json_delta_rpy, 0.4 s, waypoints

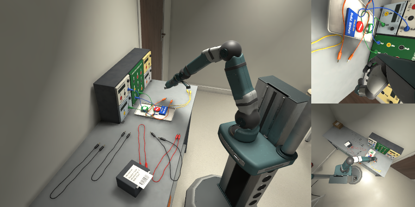R 236 -581 130, -39 -69 -61, 91 -20 -35, 11, tips 17 28 106, 17 66 108, 7 43 75. Base. Camera 710 574 857, -23 -78 -58, -96 29 0

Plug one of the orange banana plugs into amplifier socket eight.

{"arm": {"position": {"x": 1.5, "y": 0.0, "z": -0.2}, "grip": 0.11, "thumb": {"thumb_x": 0.3, "thumb_y": 0.5, "thumb_z": 0.2}, "index": {"index_x": 0.0, "index_y": 0.1, "index_z": 0.0}, "middle": {"middle_x": 0.0, "middle_y": 0.0, "middle_z": 0.1}}, "base": {"forward": 0.0, "left": 0.0, "turn_left": -4.2}}
